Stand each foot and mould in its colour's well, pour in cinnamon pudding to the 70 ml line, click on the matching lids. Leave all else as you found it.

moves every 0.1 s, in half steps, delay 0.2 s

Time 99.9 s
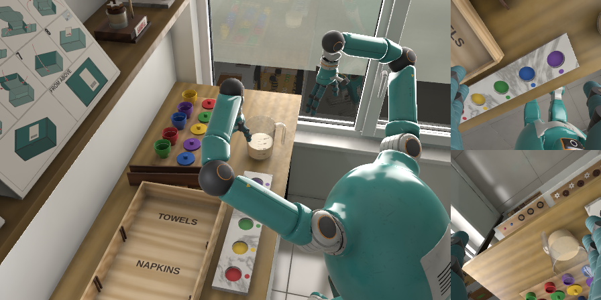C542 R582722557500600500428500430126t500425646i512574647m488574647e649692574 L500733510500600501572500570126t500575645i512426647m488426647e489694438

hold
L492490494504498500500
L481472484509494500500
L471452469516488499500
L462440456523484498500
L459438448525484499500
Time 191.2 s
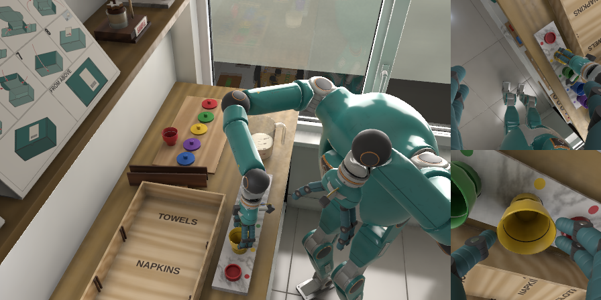C542 R504765451480598496524501403074t500454645i512545647m488545647e503697527 L549689401471596506437476574126t500575645i512426647m488426647e618684383

R457482584e478488586
R451496592e481494594
R451504592
R453508591
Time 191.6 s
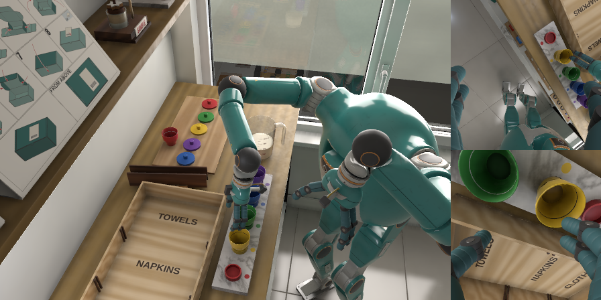C542 R497758466480598495524500403078t500452645i512547646m488547647e499693545 L549688401471596506437476574126t500575645i512426647m488426647e619684383

R452506590
R451506592
R452508592e510500586
R452506592e516494582
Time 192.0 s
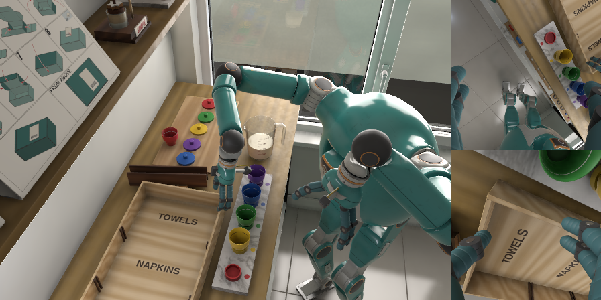C542 R484760488480598495524500403079t500452645i512547646m488547647e498694565 L549689401471596506437476574126t500575645i512426647m488426647e619684383

R452506592
R453508591
R451506592
R451506592
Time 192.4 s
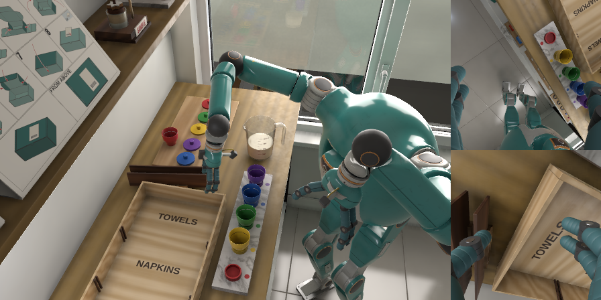C542 R474762509480598495524500403079t500452645i512547646m488547647e502694584 L549689401471596506437476574126t500575645i512426647m488426647e619684383

R452506590
R452506592
R453506591
R451504592
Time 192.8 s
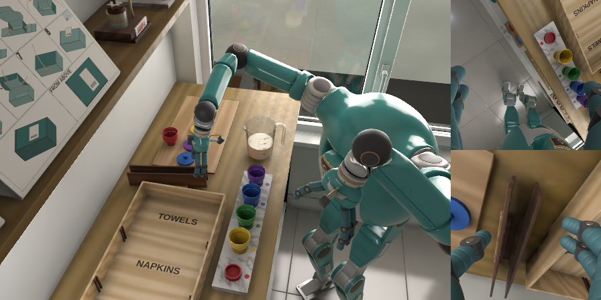C542 R464763526480598495524500403079t500452645i512547646m488547647e508696598 L549688401471596506437476574126t500575645i512426647m488426647e619684383

R451506592
R452506592e525496531
R452506592e523494525
R454506589
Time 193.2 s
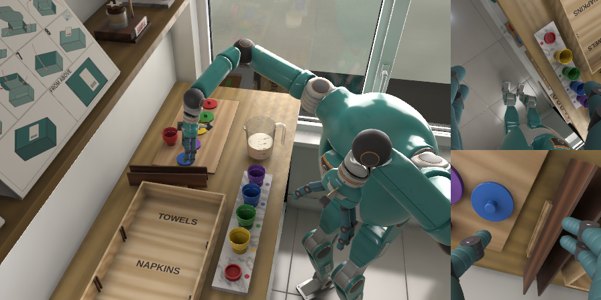C542 R454764547481598495524500403079t500452645i512547646m488547647e514696606 L549688401471596506437476574126t500575645i512426647m488426647e619684383

R453508591
R452504590
R455506587
R463506573
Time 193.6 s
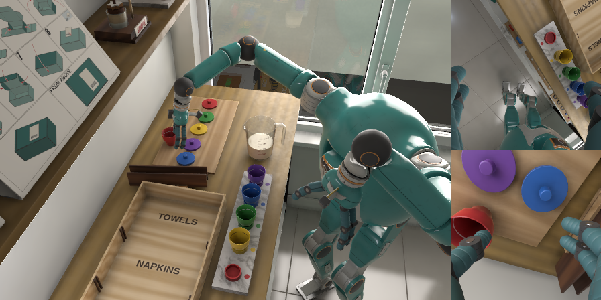C542 R442766569480598495524499403079t500452645i512547646m488547647e517696610 L549688401471596506437476574126t500575645i512426647m488426647e618684383

R473504553
R485502528
hold
hold
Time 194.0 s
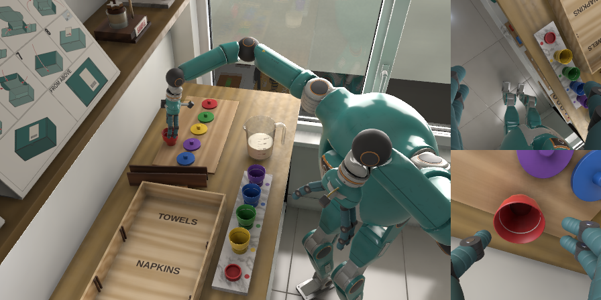C542 R436767581480598494524499403079t500452645i512547646m488547647e517698610 L549688401471596506437476574126t500575645i512426647m488426647e618684383

hold
R500500500
R500510500t500506500i500495500m500495500
R500526500
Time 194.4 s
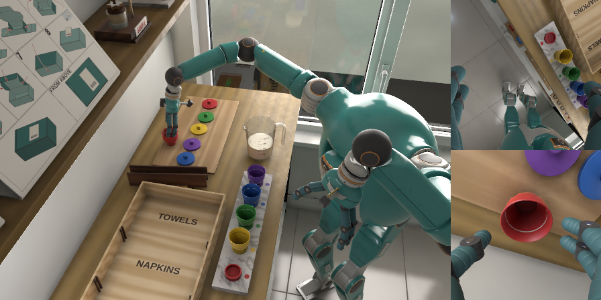C542 R435767581480598495524500403079t500452645i512547646m488547647e517698610 L549688401471596506437476574126t500575645i512426647m488426647e618684383

R503536499i500495500m500495500
R503532499t500504500i500495500m500495500
R500524500t500504500i500495500m500495500
R498514499t500505500i500495500m500495500
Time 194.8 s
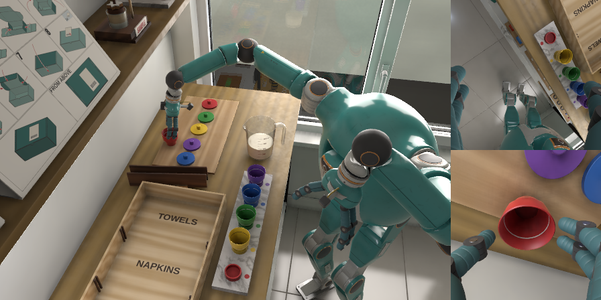C542 R436773581480598495524500403067t500458645i512542646m488542647e516699610 L549688401471596506437476574126t500575645i512426647m488426647e618684383

R500506500t500505500i500495500m500495500
Rt500499500i500495500m500499500
R500494500t500502500i500498500m500498500
R500482500t500507499i500496499m500495499
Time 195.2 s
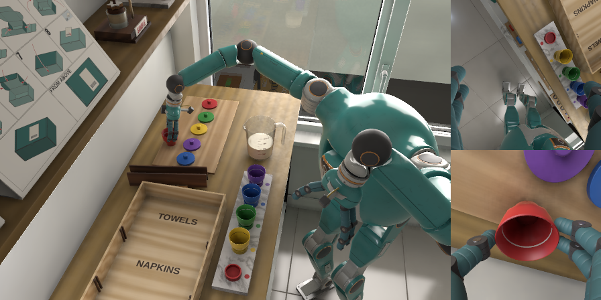C542 R436775581480598495524500403061t500460646i512538647m488539647e516700609 L549688401471596506437476574126t500575645i512426647m488426647e618684383

R501456498t500513498i500494499m500492499
R503428490i500492499m500492499
R509414473t500513498i500491499m500491499
R520418452
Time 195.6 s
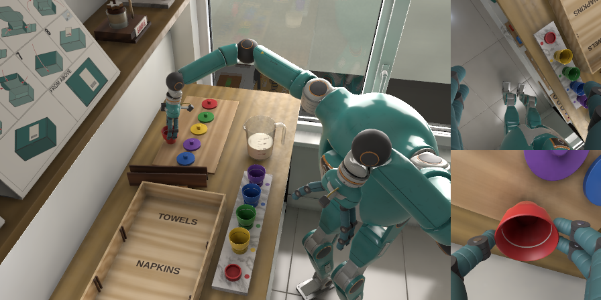C542 R436765580480598495524500403059t500462645i512537646m488538646e517698610 L549688401471596506437476574126t500575645i512426647m488426647e618684383

R528436429e500478491
R535460410t500512498
R539482398
R540498399
